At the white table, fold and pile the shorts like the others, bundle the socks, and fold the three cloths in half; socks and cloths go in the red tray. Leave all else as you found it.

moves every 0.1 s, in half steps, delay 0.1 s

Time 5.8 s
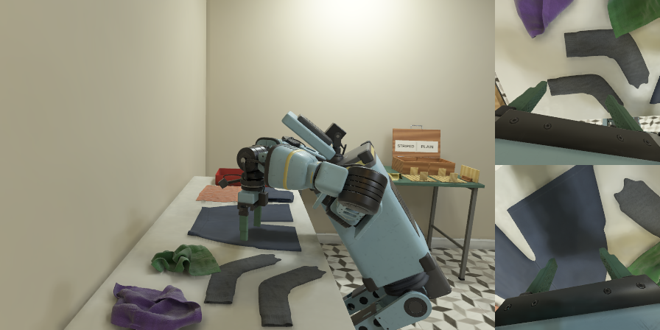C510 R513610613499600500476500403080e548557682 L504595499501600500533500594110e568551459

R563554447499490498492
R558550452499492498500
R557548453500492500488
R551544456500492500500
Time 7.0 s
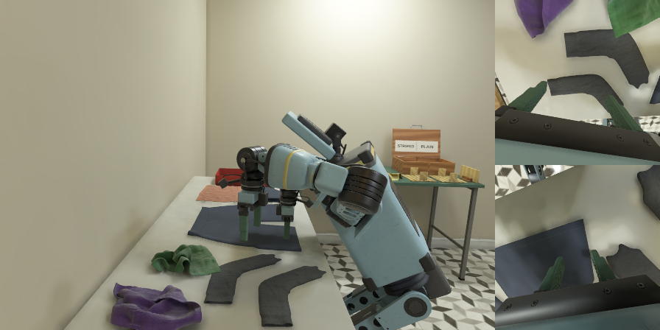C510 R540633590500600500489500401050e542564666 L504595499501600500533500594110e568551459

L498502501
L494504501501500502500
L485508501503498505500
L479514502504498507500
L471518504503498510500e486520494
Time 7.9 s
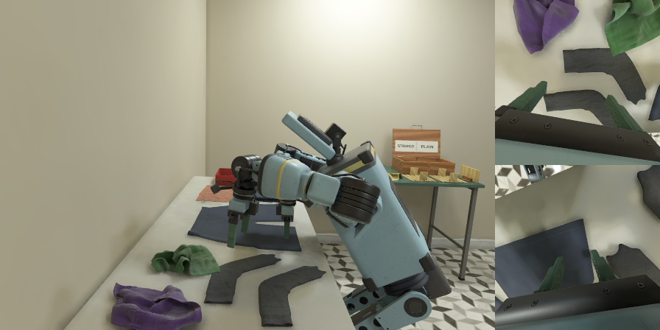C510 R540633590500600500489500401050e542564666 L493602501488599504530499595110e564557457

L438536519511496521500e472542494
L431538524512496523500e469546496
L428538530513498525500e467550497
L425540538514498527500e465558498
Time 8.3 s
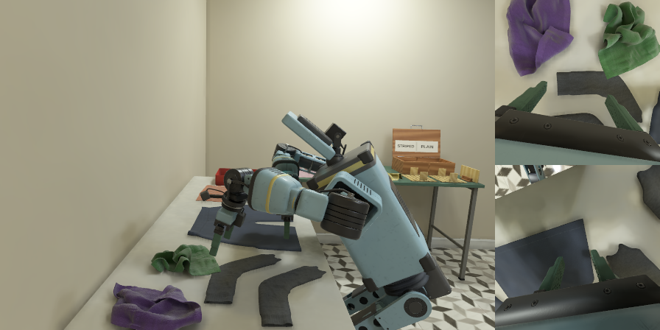C510 R540633590500600500489500401050e542564666 L479609506473596512528496596110e558566456

L423538546516498530500e463558503
L423538555518500531500
L425534563521502532500
L426528574524504533500
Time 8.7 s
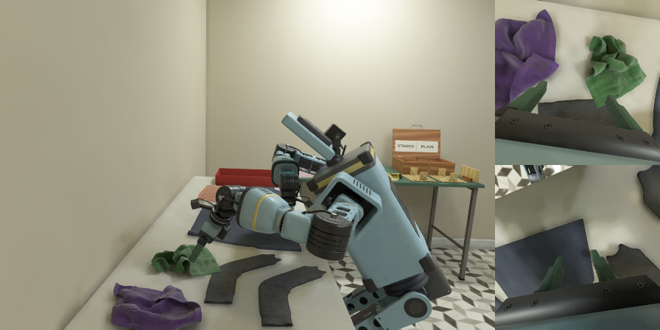C510 R540633590500600500489500401050e541564666 L462618517453585523529490595110e549579457

L429524586524506533500e458570519
L433520597524510537500e457568526
L438506606524514542500e458570533
L446498613521520545500e456572541
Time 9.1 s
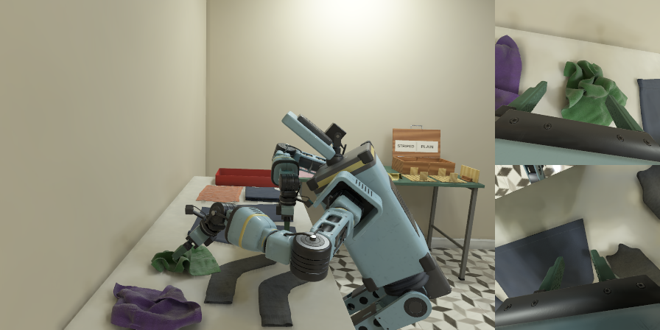C510 R540633590500600500489500401050e542564666 L447623536435565541538482591110e540595461

L450484613515524551500e458566544
L457472614507528557500e458558549
L467460611495532565500e459548551
L476452611487532574500e459542555
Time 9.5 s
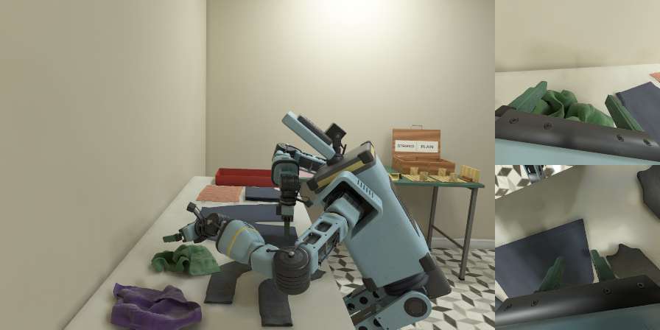C510 R540633590500600500489500401050e542564666 L436619561426533559560493580110e530610471

L486446613478534583500e456534559
L498444614470534590500e455524561
L511446613464530595500e455516561
L525452615460530602500
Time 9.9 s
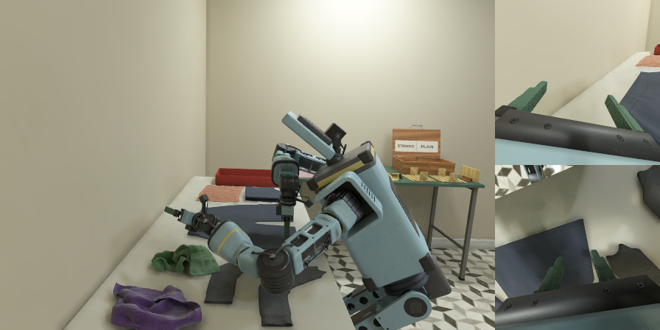C510 R540633590500600500489500401050e542564666 L434607585433499574565549559110e521617484

L539462619456530606500
L550472618455528609500
L561486615455530609500
L571500612455532613500
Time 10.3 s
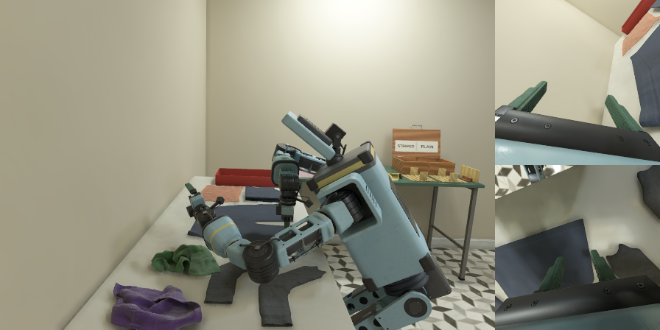C510 R540633590500600500489500401050e542564666 L443599611461482590510597523110e511617498

L576516605458534611500e465470563
L579534597458538611500
L573546581460542610500
L567562565460544606500
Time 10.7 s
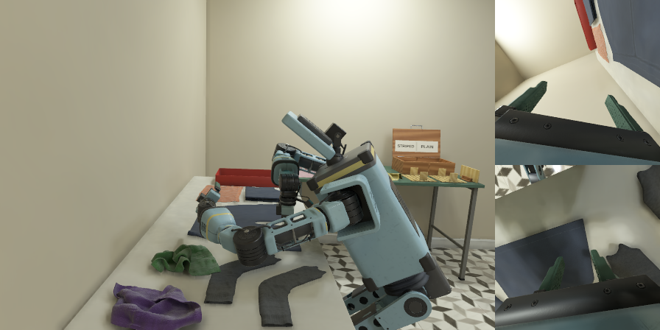C510 R540633590500600500489500401050e542564666 L460604633498496600434576502110e503611512

L558570551461546603500
L542572534462548596500
L528574519460550593500
L513572503461550585500
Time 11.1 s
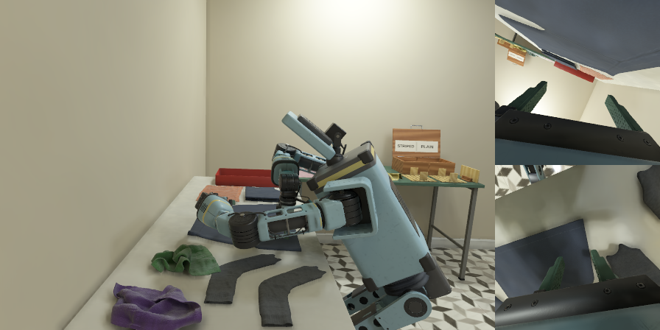C510 R540633590500600500489500401050e542564666 L471619644522534592403511519110e499604526

L499566489460552579500
L485558479459550573500
L474546471458548567500
L466534464459546560500
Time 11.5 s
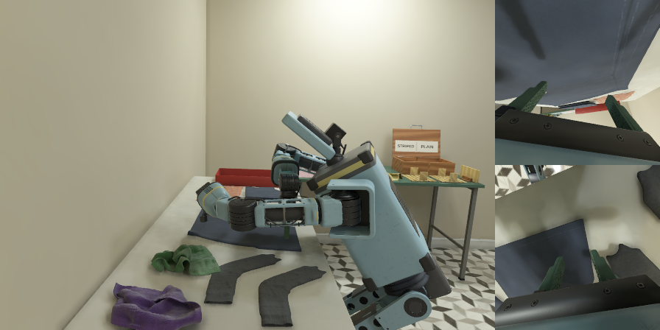C510 R540633590500600500489500401050e542564666 L470633641521572566425469558110e497594537

L459522460458542553500
L454512458459538548500
L454500458461534542500
L457492459462530535500
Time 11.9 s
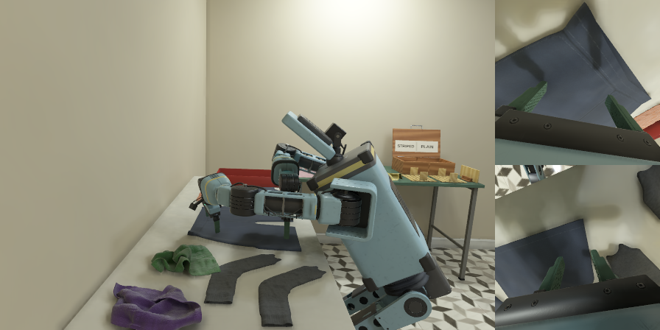C510 R540633590500600500489500401050e542564666 L461638632504593536461468586110e497585545

L458484461463526533500
L462482466466522526500
L466480468471518522500e507482521
L471480474478514518500e504492512
